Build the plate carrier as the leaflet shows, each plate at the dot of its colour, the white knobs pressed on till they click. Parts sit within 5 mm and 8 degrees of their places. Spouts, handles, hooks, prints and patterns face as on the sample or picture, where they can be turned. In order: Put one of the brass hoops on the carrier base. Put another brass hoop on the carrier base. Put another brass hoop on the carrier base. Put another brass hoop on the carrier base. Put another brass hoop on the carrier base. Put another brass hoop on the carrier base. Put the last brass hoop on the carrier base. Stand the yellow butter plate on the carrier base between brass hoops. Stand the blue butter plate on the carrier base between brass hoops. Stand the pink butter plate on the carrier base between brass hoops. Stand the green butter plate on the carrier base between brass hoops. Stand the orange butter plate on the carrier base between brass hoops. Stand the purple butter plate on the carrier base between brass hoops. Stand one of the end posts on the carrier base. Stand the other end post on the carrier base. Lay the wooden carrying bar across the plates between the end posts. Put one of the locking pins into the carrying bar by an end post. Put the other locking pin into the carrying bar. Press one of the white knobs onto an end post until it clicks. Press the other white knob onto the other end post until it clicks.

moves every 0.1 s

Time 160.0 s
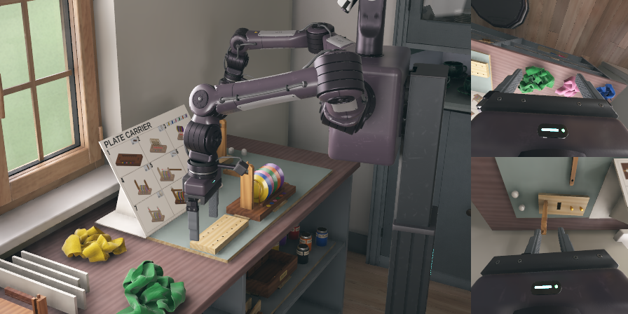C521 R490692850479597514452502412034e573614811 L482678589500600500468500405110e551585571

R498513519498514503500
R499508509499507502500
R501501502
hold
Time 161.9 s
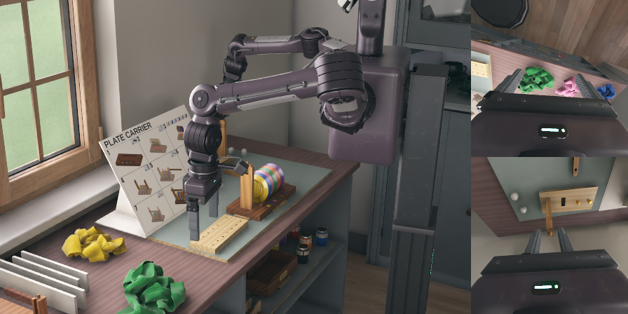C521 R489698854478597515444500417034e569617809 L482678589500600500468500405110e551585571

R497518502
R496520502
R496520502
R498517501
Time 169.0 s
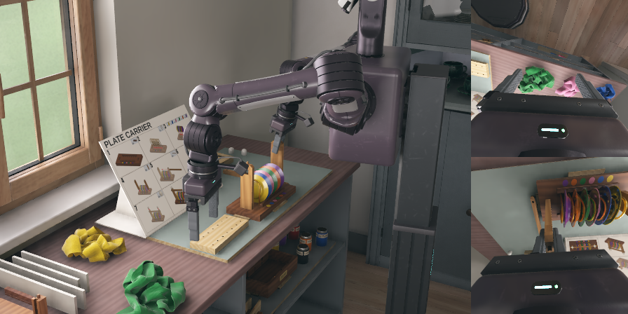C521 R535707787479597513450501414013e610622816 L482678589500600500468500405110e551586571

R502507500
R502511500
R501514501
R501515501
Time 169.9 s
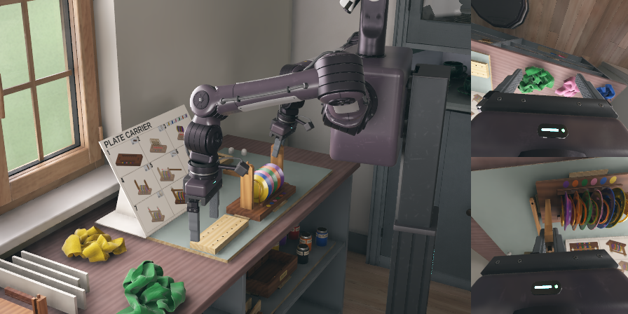C521 R535710786478597514450501413013e609623817 L482678589500600500468500405110e550586571

R502511503
R502506502
R501502501500500500515
R501500501
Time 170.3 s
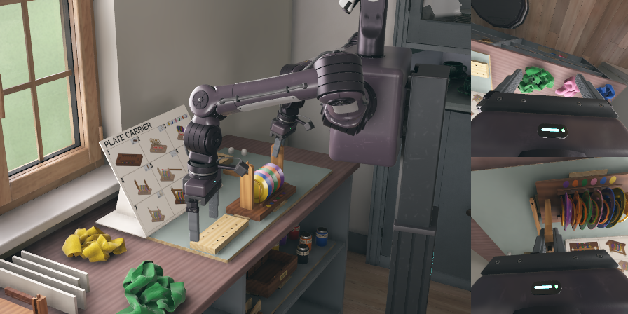C521 R535710787478597513450501413013e610623816 L482678589500600500468500405110e550586571

hold
hold
hold
hold
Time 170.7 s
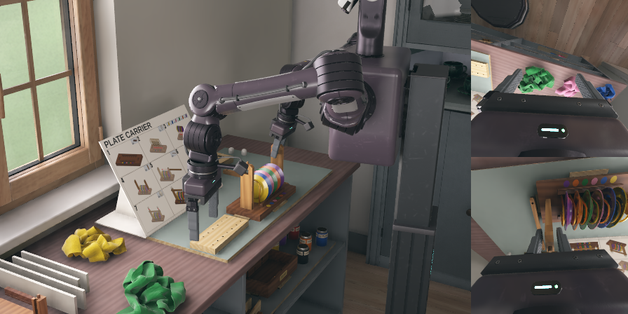C521 R535710787478597513450501413028e610623816 L482678589500600500468500405110e551586571

hold
hold
R502494499
R504486498
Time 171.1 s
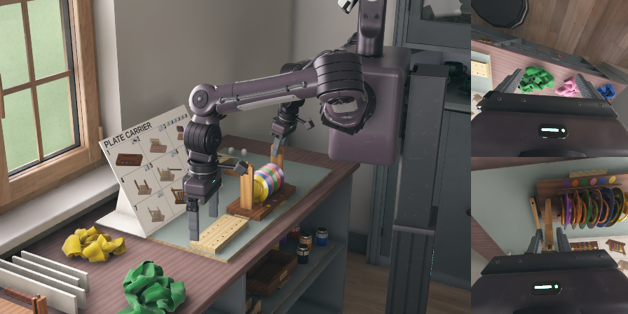C521 R535708787478597513450501413028e610623816 L482678589500600500468500405110e551586571

R506479497
R507475497500499499540
R505477495500495498540e498493499
R502481493502490497540e489491500
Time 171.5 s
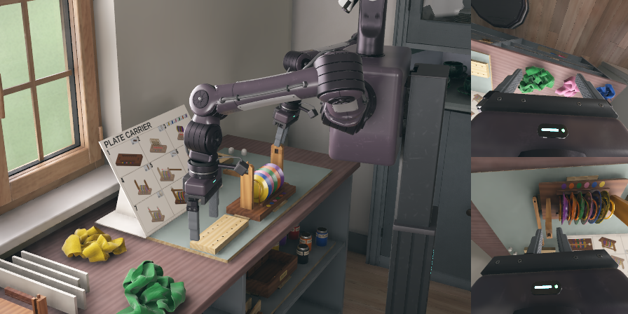C521 R537698784479597513455502411032e612621816 L482678589500600500468500405110e551585571

R497488491503481494540e478491501
R494494489504474491540e471492502
R492499486504469490540e464485499
R491502485504466490540e462477496
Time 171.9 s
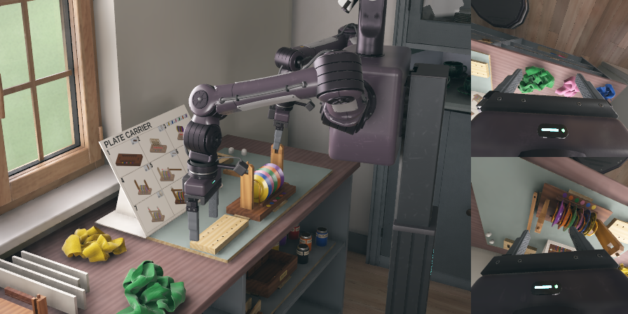C521 R534696779487599511496511401089e600616817 L482678589500600500468500405110e551586571

R491504486504465490528e463474494
R492508486503465490500e462480491
R491513486502465490500e462490490
R491517486501465490500e463496489
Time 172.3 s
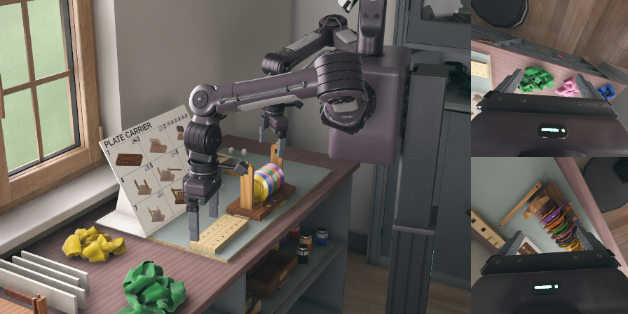C521 R529701773497599511550511414110e583607813 L482678589500600500468500405110e551585571

R491520487500465490500e465498488
R492522488499468491500
R494523490499474493500
R496525493499481495500
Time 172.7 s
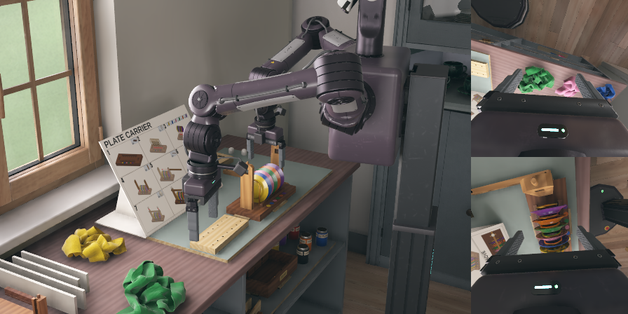C521 R526711768505599511583502444110e569608808 L482678589500600500468500405110e551586571

R498526496499490498500
R501526499500496500500
R502526500500499500500
R501525501
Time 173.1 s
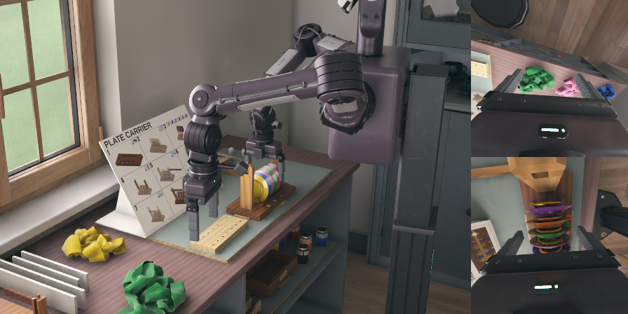C521 R525723767507599511586500450110e563614806 L482678589500600500468500405110e551586571

R500521501
R501515500
R501507500
hold
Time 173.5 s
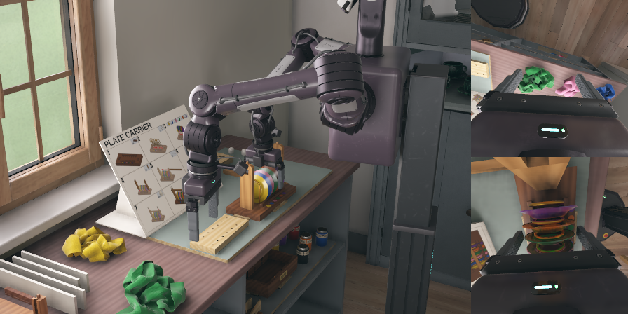C521 R525729767506599511586500450110e561618805 L482678589500600500468500405110e551586571

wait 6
R502500501500500500478
hold
hold
hold
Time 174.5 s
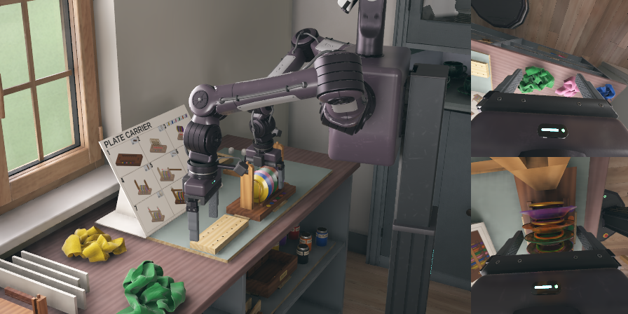C521 R525729767506599511586500450106e562618805 L482678589500600500468500405110e551586571

hold
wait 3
R501499500500500500494
R501498500
R501498501502500499500
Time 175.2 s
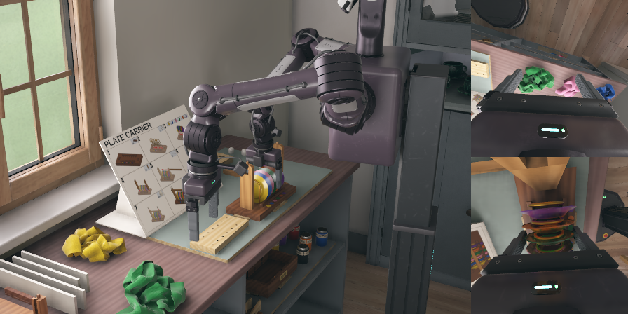C521 R525728767506599511586500450093e561618805 L482678589500600500468500405110e551586571

R501499501503500499500
R501500501503500499500
R501500501
hold
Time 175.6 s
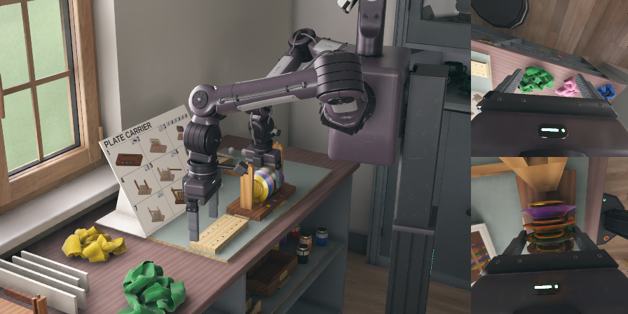C521 R525728767508599515586500450093e559618803 L482678589500600500468500405110e551586571

R501500500
R501500500500500500517
hold
hold
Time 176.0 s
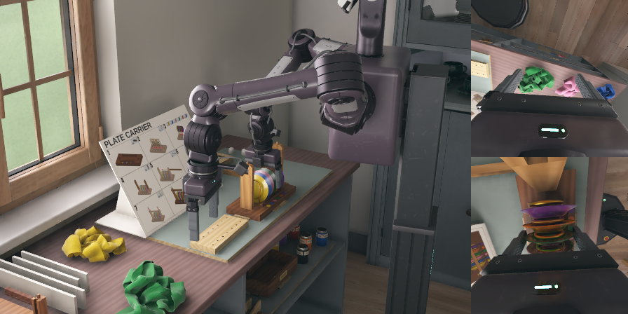C521 R525728767508599515586500449093e558618803 L482678589500600500468500405110e551586571

hold
R502500501
hold
hold
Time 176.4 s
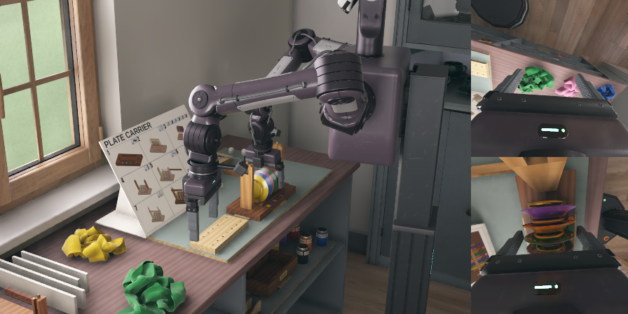C521 R525729767508599515586500449110e559618803 L482678589500600500468500405110e551586571

hold
R501493500
R501486500
R501480501
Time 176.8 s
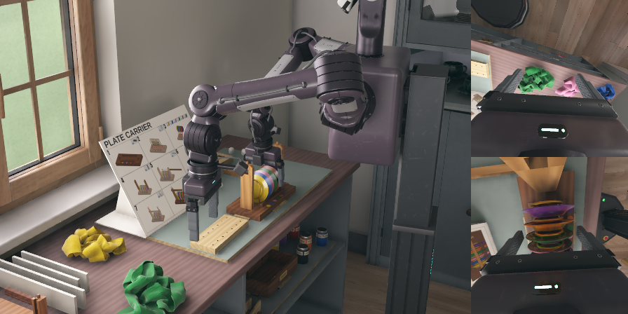C521 R525726767508599515586500449110e559617803 L482678589500600500468500405110e551586571

R501476501
R500472498
R499468494e501483498
R498465488e496471492
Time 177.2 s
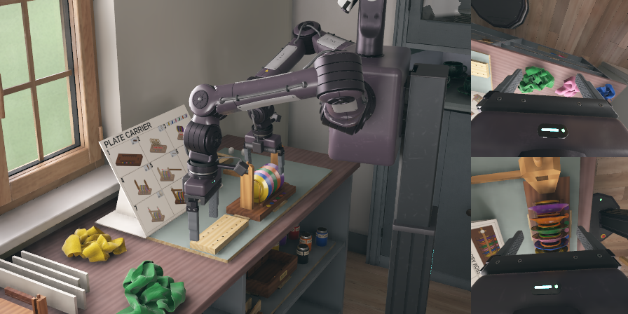C521 R525713766508599515586501449110e562610804 L482678589500600500468500405110e551585571

R496463482e491463484
R494462479e491465482
R494463478e492466479
R495470481e495472483
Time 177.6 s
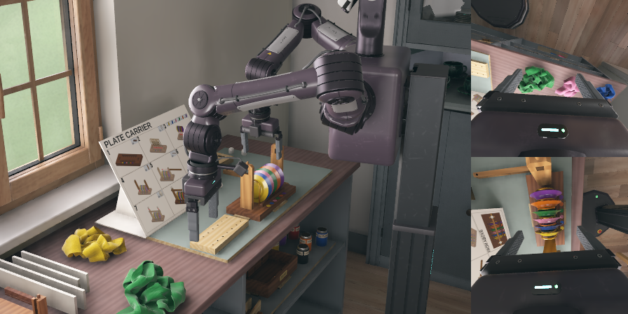C521 R522697757508599515586501450110e559595796 L482678589500600500468500405110e551585571

R497478487e497480486
R499489494e498489492
R501497499
hold
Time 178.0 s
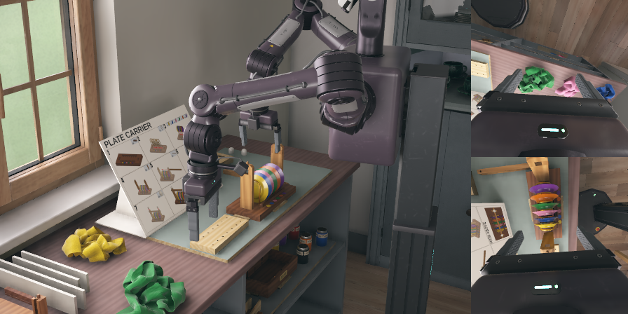C521 R521691753508599515586500449110e558589793 L482678589500600500468500405110e551585571

hold
B500500501
B500500510
B500501526
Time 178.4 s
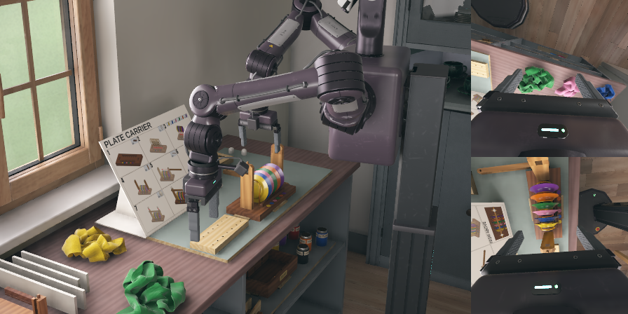C521 R520691752508599515587500450110e557589792 L483678588500600500469500405110e552585571

R501499500 B500501543
B500502554
B500502561
B501502562
